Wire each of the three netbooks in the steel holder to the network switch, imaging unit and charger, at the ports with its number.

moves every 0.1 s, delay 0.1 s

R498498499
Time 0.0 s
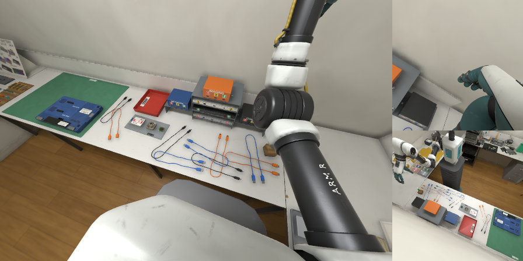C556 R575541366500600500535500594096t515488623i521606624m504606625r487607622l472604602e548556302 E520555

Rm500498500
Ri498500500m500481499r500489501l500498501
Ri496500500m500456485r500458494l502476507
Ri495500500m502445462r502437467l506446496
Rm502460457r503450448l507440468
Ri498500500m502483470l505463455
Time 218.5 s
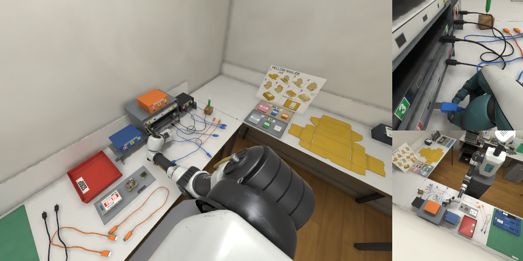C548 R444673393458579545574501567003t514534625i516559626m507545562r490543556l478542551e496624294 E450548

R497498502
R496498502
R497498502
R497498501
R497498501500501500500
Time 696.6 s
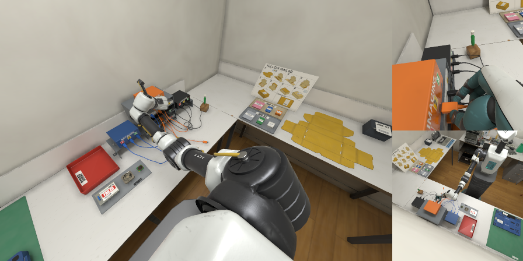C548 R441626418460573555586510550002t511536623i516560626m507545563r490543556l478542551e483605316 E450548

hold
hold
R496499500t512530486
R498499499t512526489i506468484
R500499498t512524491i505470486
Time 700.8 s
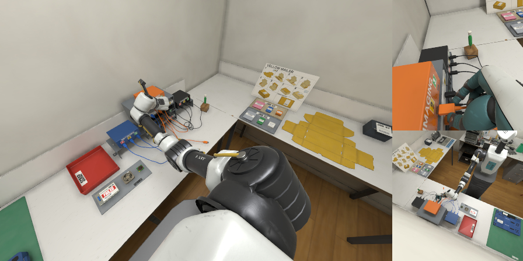C548 R444626416461573556587510548007t513530625i515560626m506544570r490541562l478540556e486607313 E450548

hold
hold
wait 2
R501498498
R502497497
hold
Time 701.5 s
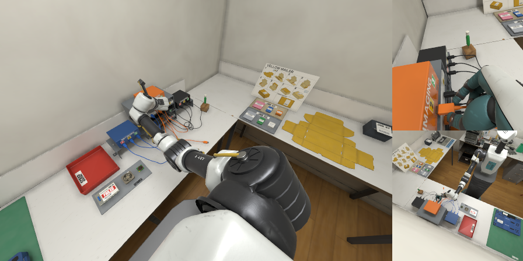C548 R444626416462573557588510546006t514531625i515560626m506544570r490541562l478540556e485607313 E450548

Rt500505499i501495499
hold
hold
Rt500504499
Rt500506498i501495498
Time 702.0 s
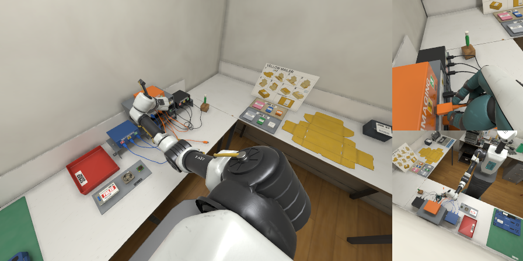C548 R444626416462573557588510546004t514532624i516558626m506544570r490541562l478540556e485607313 E450548

R499498499t500509498i501493498m500500499r500500499l501500499
R498498500500499500500t500510497m500500497r500501498l501501498
R497498500i501493498r500500497
R496498500i502490497m500500497r500501497l500500498
R496498500500499500500t501509497i502487496m500500497l500500498
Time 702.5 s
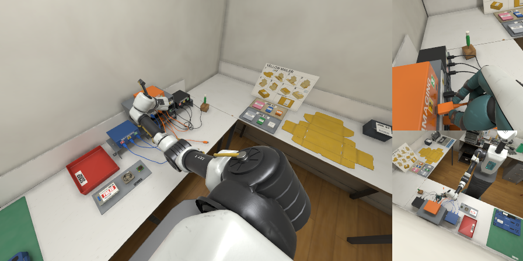C548 R444626416462573556588510547001t512536624i516559626m506544567r490541559l479541554e485607314 E450548

R495498500t501511497i502485495r500501498l500500498
R494498501501498501500t502512496i503483494m500500497r500501498l500501498
R493498501t502513495i503482493
Rt503514495i504479492l500501499
Rm500501499
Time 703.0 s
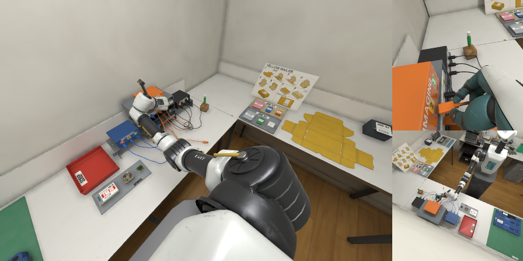C548 R443625417461573556587510548000t511538623i515560626m506545563r490543557l478541551e484607314 E450548

Rt505513496
hold
hold
hold
R492499500
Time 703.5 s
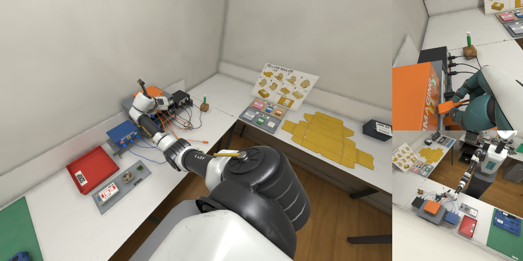C548 R443625417461573556588510547000t512539623i517561627m506545562r490543556l478542551e484606314 E450548

R491499500500500501500
R491499499
R490499499500500501500
R490499499500500501500
R490499500500501501500
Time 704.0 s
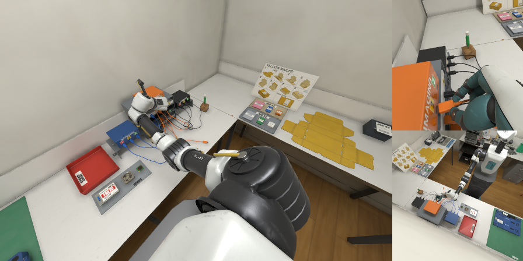C548 R442625416463573557589510545000t513540623i517562627m506545562r490543556l478542551e482606314 E450548

R490499500
hold
hold
hold
R493499500500495501500t504508497i502479493r499501499
R496499498500493501500t503506498i501482494
